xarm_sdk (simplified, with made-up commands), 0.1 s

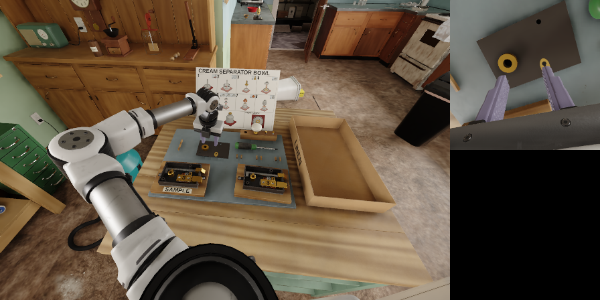R 795 -66 88, 14 0 -99, -45 -89 -6, 45. Base. Camera 248 -17 612, 67 -14 -73, -21 -98 0
arm.set_servo_cartesian([795.0, -65.7, 87.9, -176.2, -7.3, -27.3])
arm.set_gripper_position(351)
base.move(0.0, 0.0, 0.0)

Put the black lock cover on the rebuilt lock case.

arm.set_servo_cartesian([816.0, -45.9, 69.0, -176.9, -1.3, -18.2])
base.move(0.1, 0.0, 0.0)
